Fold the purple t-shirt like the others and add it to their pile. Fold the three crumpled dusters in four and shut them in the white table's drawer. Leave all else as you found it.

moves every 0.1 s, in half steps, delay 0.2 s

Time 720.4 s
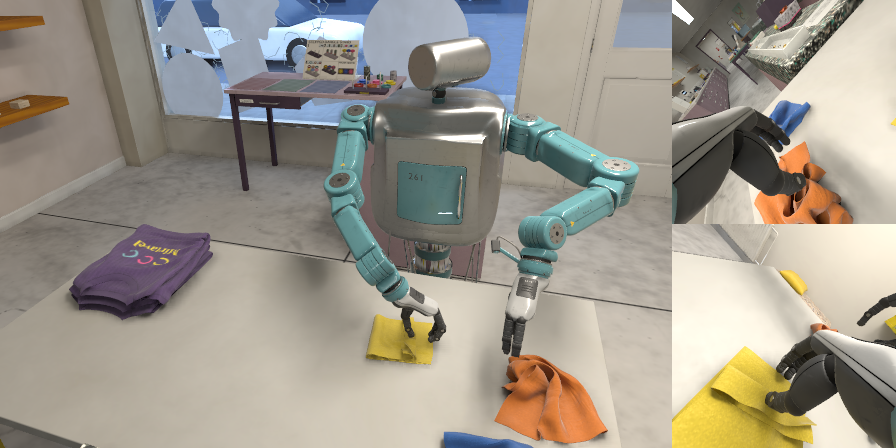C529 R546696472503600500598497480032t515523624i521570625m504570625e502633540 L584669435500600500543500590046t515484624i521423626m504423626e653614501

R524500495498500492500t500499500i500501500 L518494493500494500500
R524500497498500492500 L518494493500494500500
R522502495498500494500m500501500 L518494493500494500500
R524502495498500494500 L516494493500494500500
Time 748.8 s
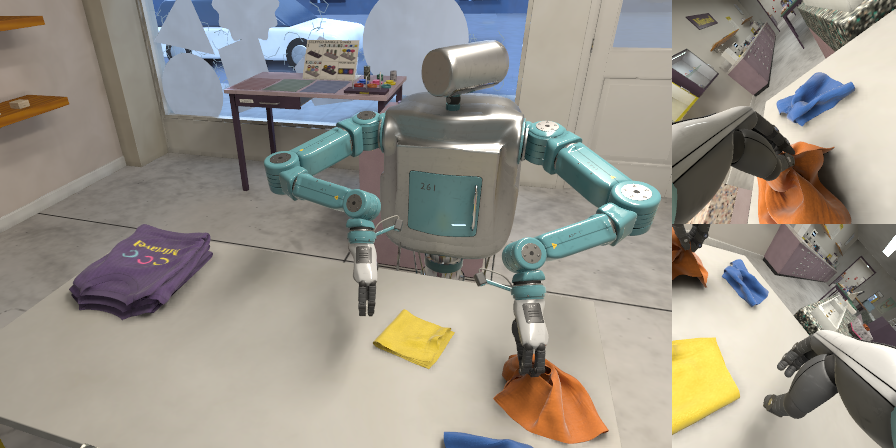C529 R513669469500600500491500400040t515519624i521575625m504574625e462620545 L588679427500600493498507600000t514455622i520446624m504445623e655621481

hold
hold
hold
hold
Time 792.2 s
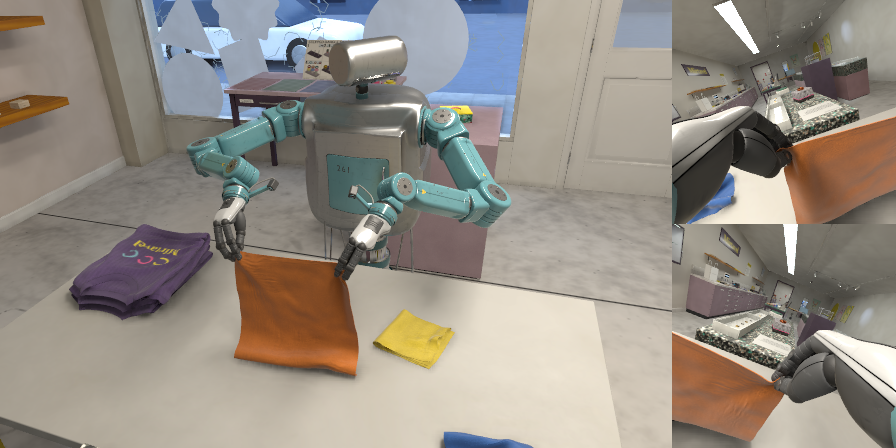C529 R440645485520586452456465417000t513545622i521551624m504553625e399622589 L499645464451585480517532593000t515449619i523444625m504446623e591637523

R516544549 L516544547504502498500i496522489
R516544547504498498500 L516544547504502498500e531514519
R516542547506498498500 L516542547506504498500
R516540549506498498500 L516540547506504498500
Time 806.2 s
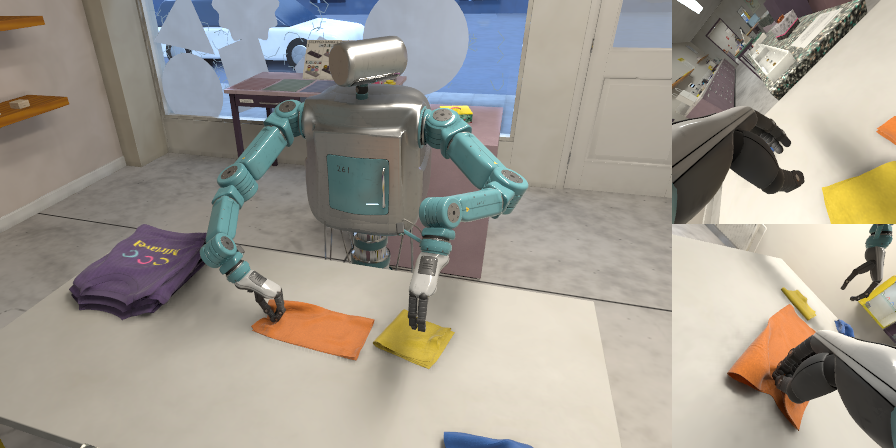C529 R452699497507600498594493467000t514549620i519554624m505554623e424638571 L539664450500600500533500594040t515480624i521426625m504425626e600627522

Rt506521489i502480491m500493497
hold
Rt506522488
Ri500480490m501492497
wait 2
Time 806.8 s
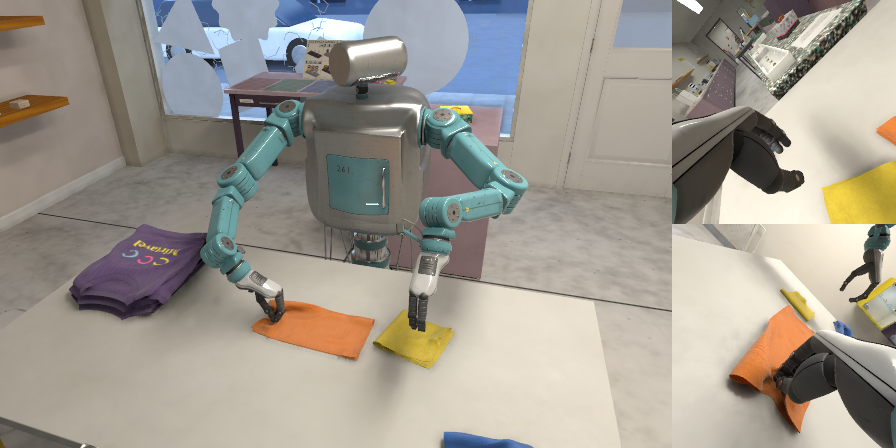C529 R452699497508600497594492467000t513548620i519553624m504553623e424638572 L539664450500600500533500594040t515480624i521426625m504425626e600627522

Rt506522488
hold
Rm501492496
hold
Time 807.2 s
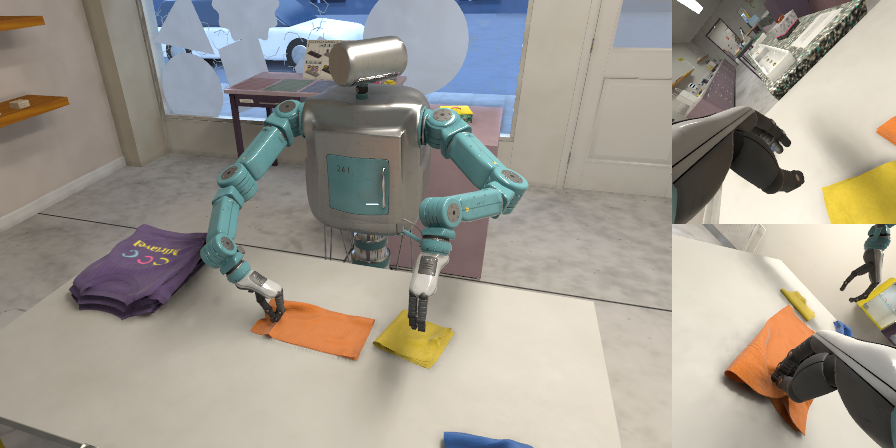C529 R452699497508600497594492467000t514550620i522551624m504552624e424638572 L539664450500600500533500594040t515480624i521426625m504425626e600627522

R502496500
R504488498502500502500
R504482498
R506480498500500502500
R504480498500500502500
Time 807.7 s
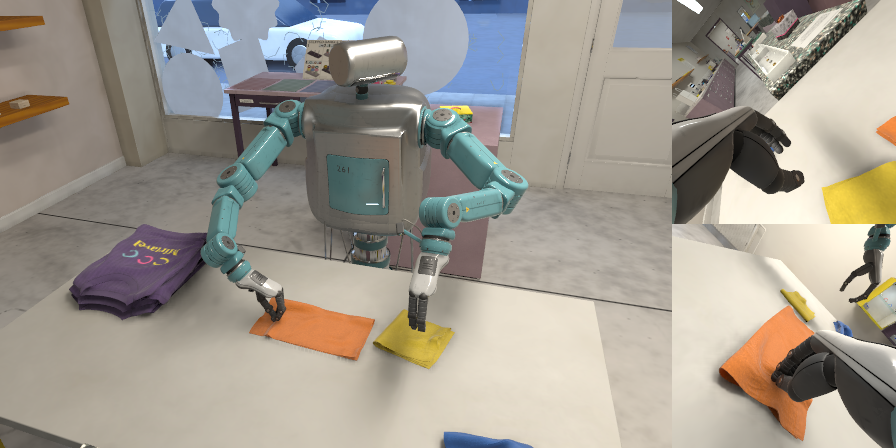C529 R453697497507600498594493467000t514550620i522551624m505552624e424637572 L539664450500600500533500594040t515480624i521426625m504425626e600627522

R504480498500500502500e492484496
R504484498502500502500t504516492i497485493m499494497
R502492498t502509495i498490496m499497498
Rt501501499i498496499m499499500
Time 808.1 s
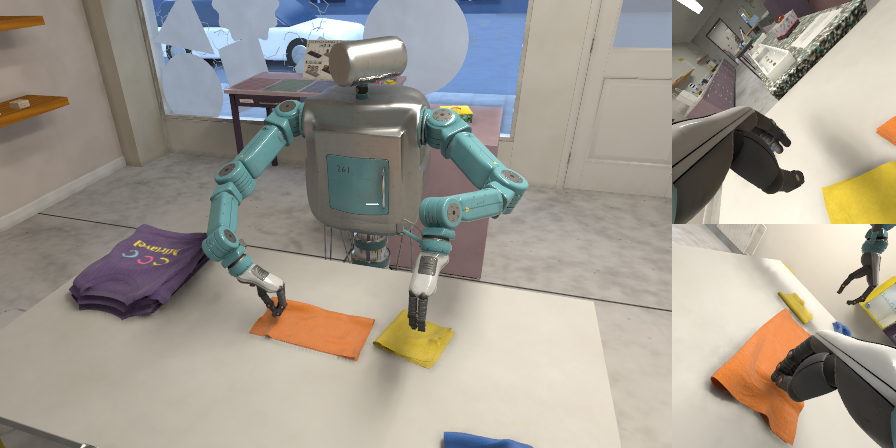C529 R454694496506600498594494467000t514550620i522551624m505552624e422635572 L539664450500600500533500594040t515480624i521426625m504425626e600627522

R500498500t500493502i498503502m500502501
Rt500492502i499503501
Rm500502501
R508500498t501494502 L508500496
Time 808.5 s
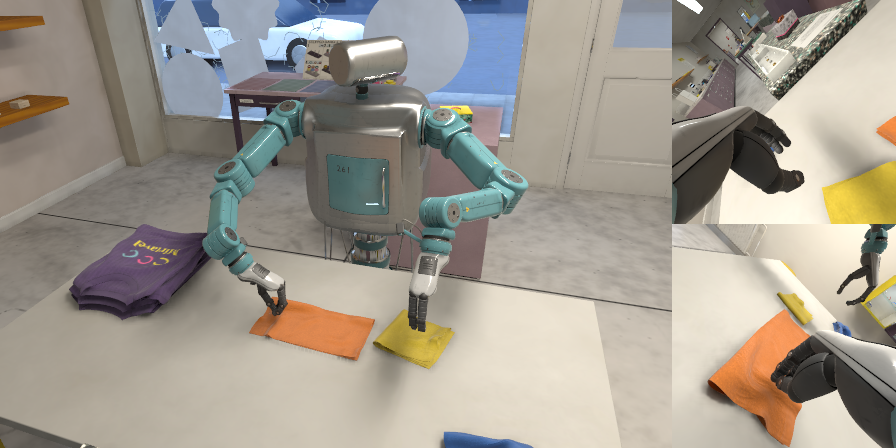C529 R454692496505600499594495467000t513548620i522552625m504553625e422634571 L539664450500600500533500594040t515480624i521426625m504425626e600627522

R524498493t501493502i500504501m500503501 L520498487
R538496487500500502500t501490502i500507501m500506501 L533494481
R541496485t500485501i500514500m500512500 L537492479
R540496487500500502500t500493501i500506500m500505500 L537494477
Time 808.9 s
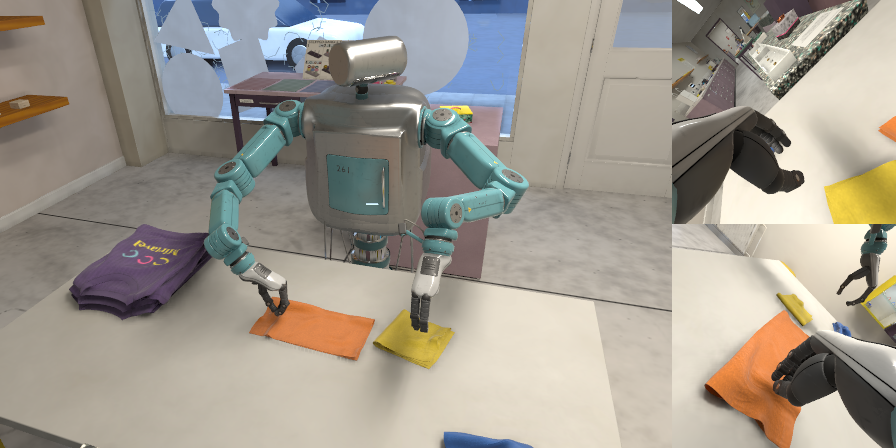C529 R457692495505600499594495467000t514540623i522555626m504556626e425634570 L542664448500600500533500594040t515480624i521426625m504425626e601627522

R540496487t500492501i500508500m500507500 L535494477e508486500
R540496487502500502500t501497501i500503500m500502500 L535494479
R538498489t501492500i499507499m500508499 L537494479
R534502489500500502500t501497500i499502499m500503499 L537496479
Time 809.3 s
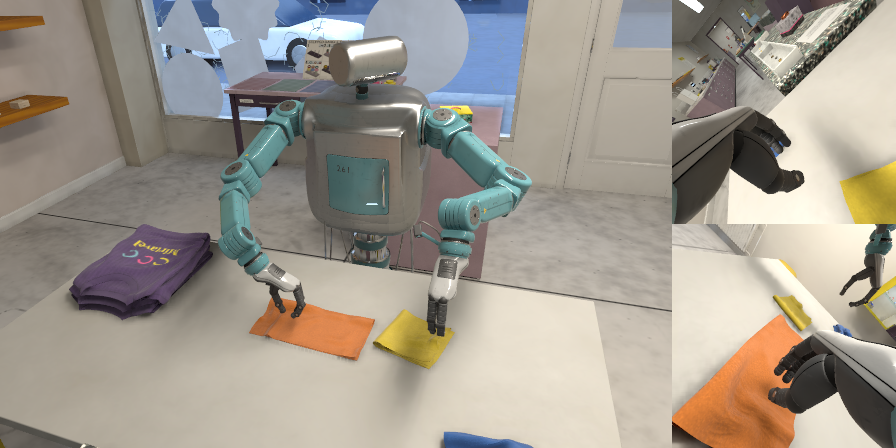C529 R466691492504600499594496467021t514529624i522565626m504565626e431633566 L549662443500600500533500594040t515480624i521426625m504425626e602625523

R528504491t501493500i499506500m500507500 L537494479
R524506493t500497500i500503500m500503500 L539494477
R522508493t500492500i500508500m500508500 L539496477
R520510493t500497500i500504500m500503500 L537498479
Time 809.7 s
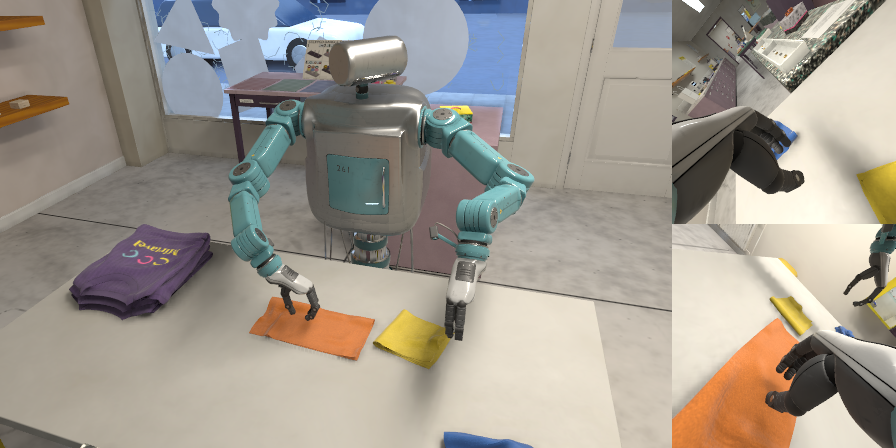C529 R473691490502600499594498467033t515523624i521571625m504571625e436633564 L557661439500600500533500594040t515480624i521426625m504425626e603623523

R518512495t500492500i500508500m500507500 L535498481
R514512496t500493500i500507500m500507500 L531498483
R508512496 L524498487
R504510498 L516498491
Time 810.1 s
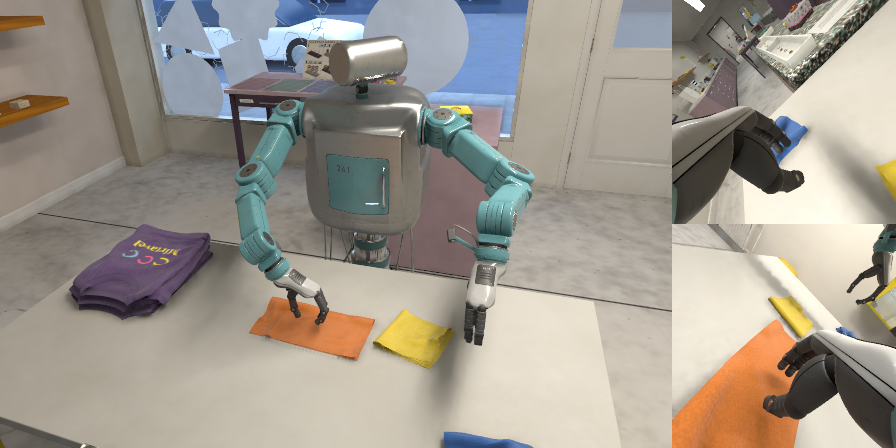C529 R476693489503600499594497467044t515518624i521577625m504576625e440633563 L564661435500600500533500594040t515480624i521426625m504425626e603622522

R502506500
hold
hold
hold
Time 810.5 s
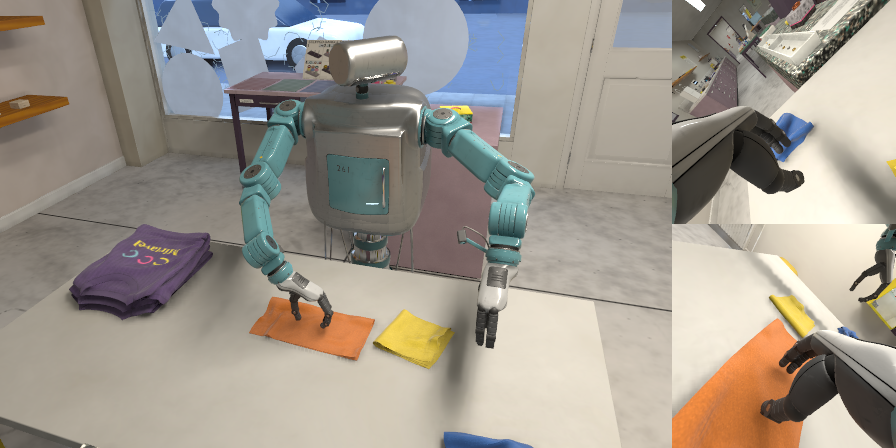C529 R478695489502600499594497467056t515512624i521582625m504583625e443634562 L568661433500600500533500594040t515480624i521426625m504425626e602622522

R498504500
R498510500500502500500
R498512500500504500500
R498512500500504500500
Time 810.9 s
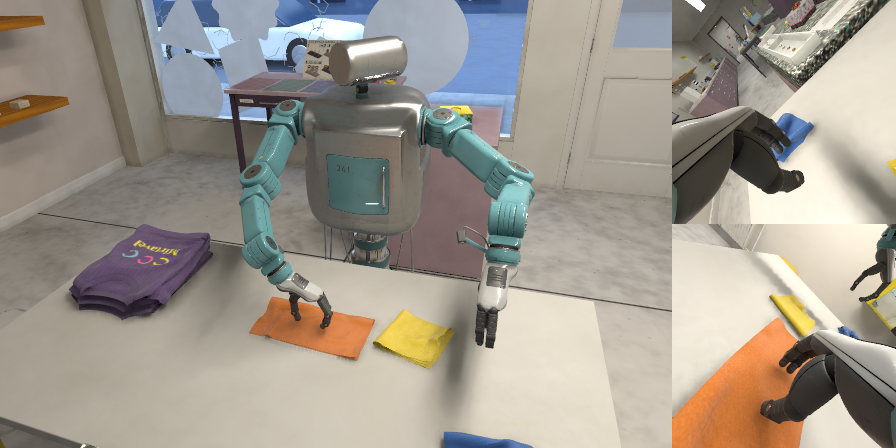C529 R477696489502600499594497466056t515512624i521582625m504583625e443634562 L568661433500600499533500594040t515480624i521426625m504425626e602622522

R496510500
R498510500500502500500
hold
R500506502500502500500
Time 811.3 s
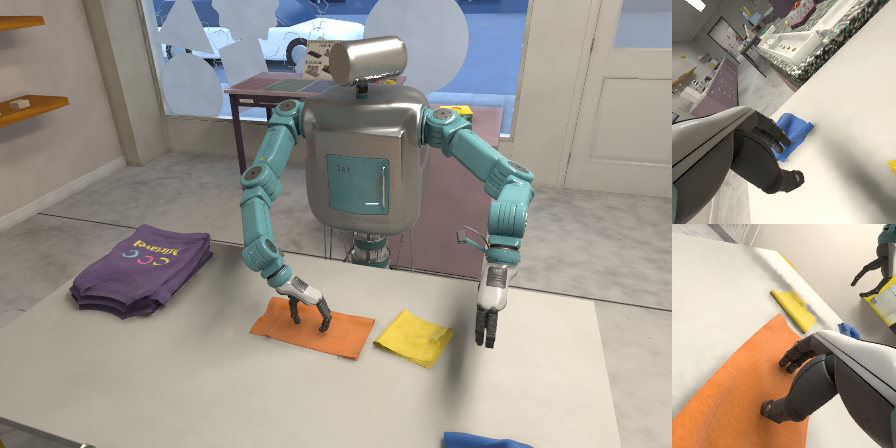C529 R477698489502600499593497464056t515512624i521582625m504583625e443635563 L568661433500600500533500594040t515480624i521426625m504425626e602622522

hold
hold
Rt501502500i500498500m501498500
Rt501507500i500496500
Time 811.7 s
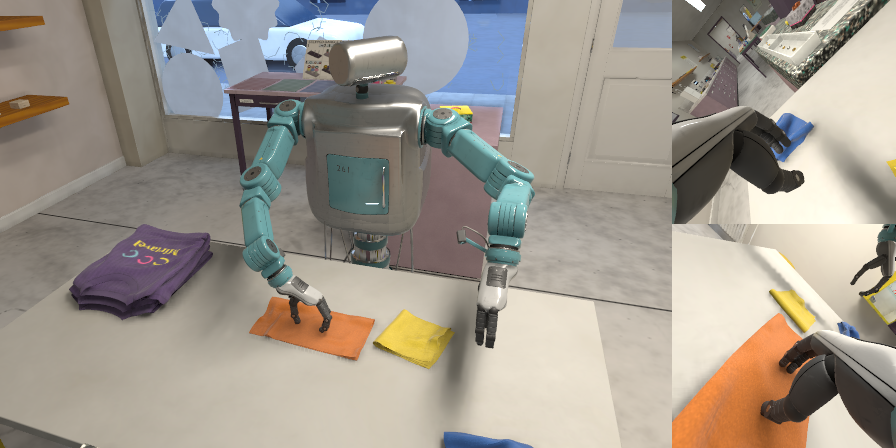C529 R477698489502600499593498463056t514511624i521582625m504582625e442635563 L568661433500600499533500594040t515480624i521426625m504425626e602622522

Rt501503500i500498500
Rt501508500i500496500m500498500
Rt502521497i500488499m500493499
Rt503533492i499479496m500489497
Rt503534490i499478495m500487497
